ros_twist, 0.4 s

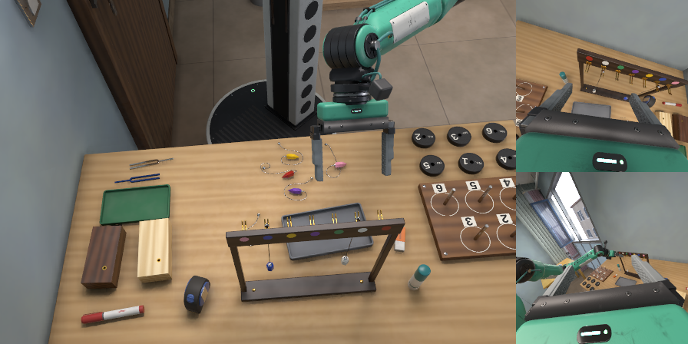R 489 131 1429, -15 99 -7, 97 13 -22, 110. L 436 689 1123, 46 52 -72, 80 -59 8, 110. Camera 818 902 1770, -34 -43 -84, -73 68 -5

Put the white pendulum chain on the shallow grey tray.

right_twist: {linear: {x: 0.000, y: 0.000, z: 0.000}, angular: {x: 0.00, y: 0.00, z: 0.00}}
right_gripper: {position: 0.110}
left_twist: {linear: {x: 0.005, y: 0.007, z: 0.006}, angular: {x: 0.12, y: 0.09, z: -0.11}}
left_gripper: {position: 0.110}
